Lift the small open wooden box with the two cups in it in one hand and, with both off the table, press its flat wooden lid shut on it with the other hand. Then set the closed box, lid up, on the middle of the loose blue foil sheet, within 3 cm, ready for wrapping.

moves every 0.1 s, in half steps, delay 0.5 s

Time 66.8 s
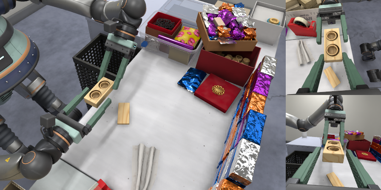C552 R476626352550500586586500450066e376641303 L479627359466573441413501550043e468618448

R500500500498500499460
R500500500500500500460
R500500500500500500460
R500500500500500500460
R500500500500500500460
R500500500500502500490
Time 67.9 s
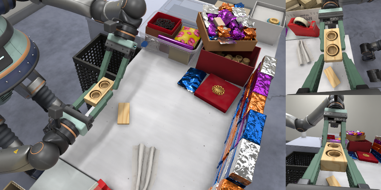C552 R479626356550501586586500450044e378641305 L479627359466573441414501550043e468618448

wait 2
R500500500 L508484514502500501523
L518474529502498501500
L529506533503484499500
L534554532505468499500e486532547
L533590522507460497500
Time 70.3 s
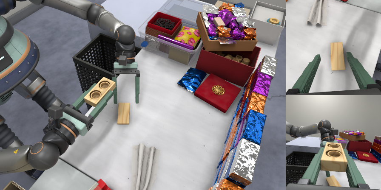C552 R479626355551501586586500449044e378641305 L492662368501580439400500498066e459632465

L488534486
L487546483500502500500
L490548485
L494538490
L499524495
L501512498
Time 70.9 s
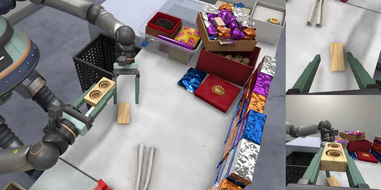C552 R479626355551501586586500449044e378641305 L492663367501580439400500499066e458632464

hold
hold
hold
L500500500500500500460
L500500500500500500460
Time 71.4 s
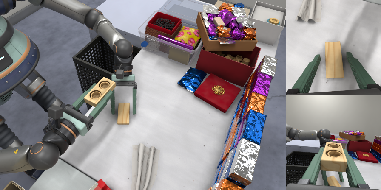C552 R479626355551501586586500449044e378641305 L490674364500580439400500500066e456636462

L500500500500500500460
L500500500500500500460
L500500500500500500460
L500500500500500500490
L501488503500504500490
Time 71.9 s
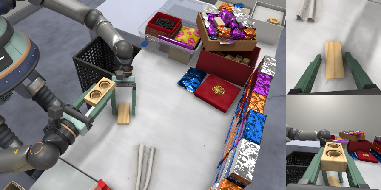C552 R479626355551501586586500449044e378641305 L490674363500580439400500500057e456637462

L499468506500508500490
L497442512500512500500e513482501
L499416518500520500500e520470498
L498398520500526500500
L498392520500528500500
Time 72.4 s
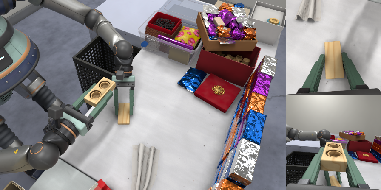C552 R479626355551501586586500449044e378641305 L490674364500580439400500500043e456637462

L497390521500530500500
L497390521500530500500
L498388520500528500500
L494388518500528500500
L484402495500526500500
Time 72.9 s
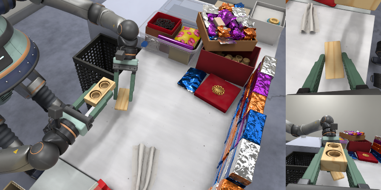C552 R479626355551501586586500449044e378641305 L489653368490580440402501518043e461630462

L466430459500520500500e518452450
L454464429500512500500e511466446
L449490414
L451506418
L464512439
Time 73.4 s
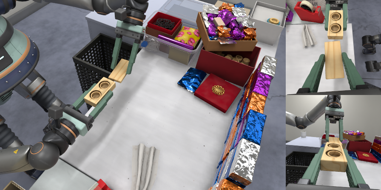C552 R479626356551501586586500449044e378641305 L488623373474580445410501543043e469614457

L479512462
L491508483
L498502496
hold
hold
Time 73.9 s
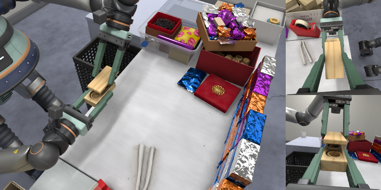C552 R479626355551501586586500449044e378641305 L476617353470580448414501550043e471607442

hold
hold
L502500501
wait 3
L500506500500502500500
L500512500
L498514499503502499500
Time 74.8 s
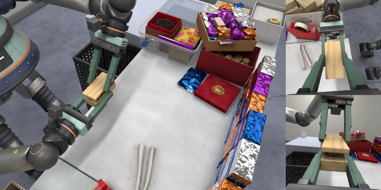C552 R479626355551501586586500449044e378641305 L474618350470580447414501550043e471608439

L500512500
L500510500500500500500
L500512500
L499512502
L500514500
L500516500
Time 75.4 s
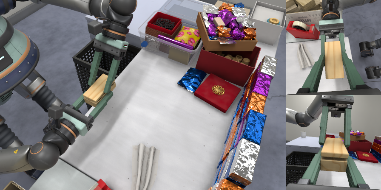C552 R479626355551501586586500449044e378641305 L474621350470580449414501551043e471609439

L500518500
hold
hold
hold
L500508500
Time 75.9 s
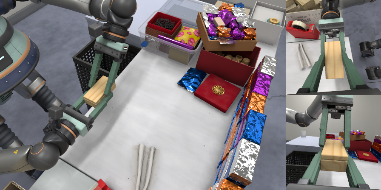C552 R479627355551501586586500449044e378641305 L474622350469579448414501551043e470610440

L499504502
L499502502
L500502500
L500502500
L500502500
hold
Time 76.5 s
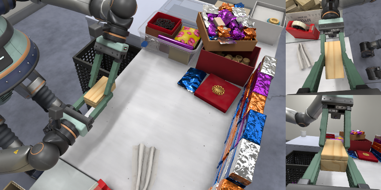C552 R479626355551501586586500449044e378641305 L474622350469579447414501551043e470610440

hold
hold
hold
R500504500
hold
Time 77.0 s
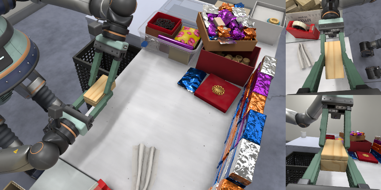C552 R479625356551500586586500449044e378641305 L474621350470580448414501551043e470609439

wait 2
L500500500500500500513
L502502504
L514502524
L524504542
L525514540
L518524529503500499500
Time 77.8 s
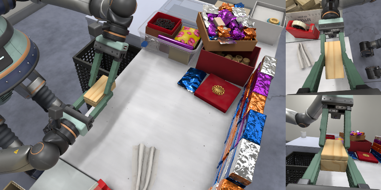C552 R479626356551500586586500449044e378641305 L474622350470580448414501551043e470609439

L508520514
hold
L500500500
hold
hold
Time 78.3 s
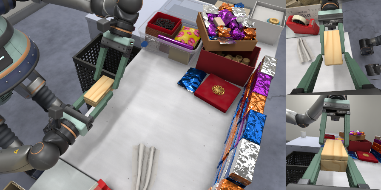C552 R479626356551501586586500449044e378641305 L479624358470580448414501551056e471610445

hold
R500498500
hold
R500498500
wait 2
L500500500500500500460
L500500500500500500460
L500500500500500500460
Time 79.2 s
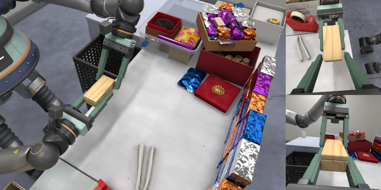C552 R479626356551501586586500449044e378641305 L479626359470581449414500551056e470611446

L500500500500500500460
L500500500500500500490
L500500500500500500490
L500500500500500500490
hold
hold
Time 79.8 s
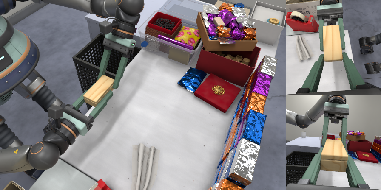C552 R479626356551501586586500449044e378641305 L480626359470581449414500551043e470611446

hold
hold
R500500500500500500522
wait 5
R493500489 L506494513
R482500471 L521482536
R474500457 L537474552500492500500
R470500452 L551476563503478502500
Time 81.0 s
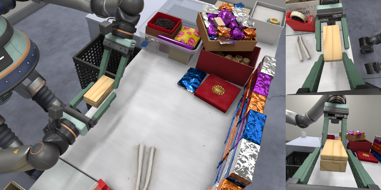C552 R479626356551501586586500449066e378641305 L480626359470581449414500551043e470611446

R470500452 L552486557505464503500
R473500456 L545500534507454504500
R482498468 L539512516509448505500e497504521
R492500486 L538514511510446506500e495508516
L537514512508448507500
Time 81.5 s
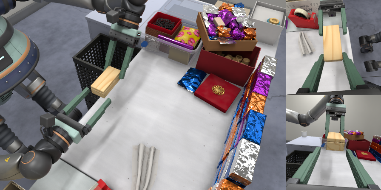C552 R475626349551501586586500449066e375641302 L485622367472581448412500547043e471609451

L536514514507448509500
L534514513507446509500
L534514513505446508500
L536514514503448507500
L537516515502446508500
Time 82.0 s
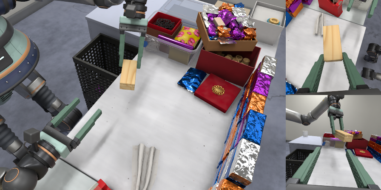C552 R470626340551501586586500449066e370641298 L497623375493584447400494503043e470609460

L538516514501446505500
L537518515501446503500
L537520515499446502500
L539520516500444500500
L539522516501446498500
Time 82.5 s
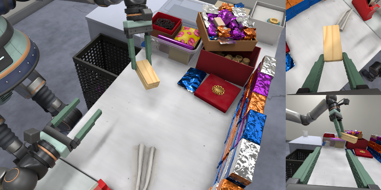C552 R470626340551501586586500449066e370641298 L507627379513587452412488454043e469609463

L540522519500446496500
L539524521500446496500
L539526521503446495500
L539526521505446491500
L541526522507446492500
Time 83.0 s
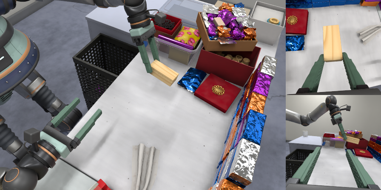C552 R470626341551501586586500449066e370641298 L518633383534587465447486416043e469610463

L541528522507446492500
L538528522509446493500
L538530522509448493500e506482450
L540534526510448494500e507470446
L548546533509454493500e506470447
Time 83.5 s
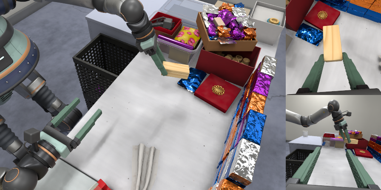C552 R470626341551501586586500449066e370641298 L529640389551585489495491401043e469612457

L558566539507466497500
L562578541503480499500
L556582535e491510460
L543572525499500497500
L524554514
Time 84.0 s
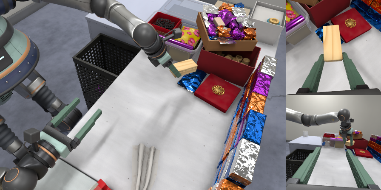C552 R470626340551501586586500449066e370640298 L540649396553582524544498410043e471609443

L509542505
L505532503
L503520499
L500508500
hold
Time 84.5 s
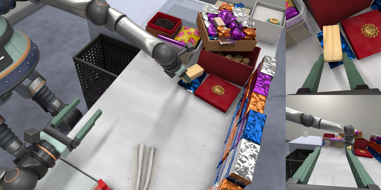C552 R470626341551501586586500449066e370641298 L554668405550580533555499417043e469609431

hold
hold
hold
hold
R503502499
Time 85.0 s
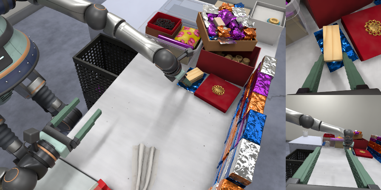C552 R470625340551501586586500449066e370640298 L555673406551580533555499416043e467611427

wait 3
L500510500499500502514
hold
R500500500
L498498499
L497490498
L492476493
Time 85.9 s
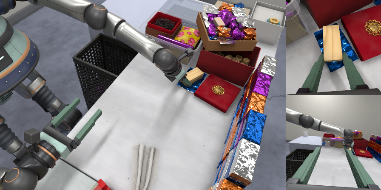C552 R470626340551500586586500449066e370640298 L555673406551580533555500416044e467611427

L486456489
L478438487
L472426484
L472420481
L473428482
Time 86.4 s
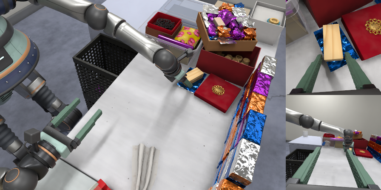C552 R470626340551501586586500449066e370640298 L554673405550580532555500416057e468611427

L478444487
L485466494
L495484497
hold
hold
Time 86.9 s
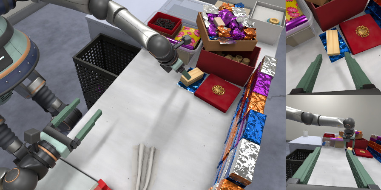C552 R470626340551501586586500449066e370640298 L548654401551580532555499416057e471606436

hold
hold
hold
hold
hold
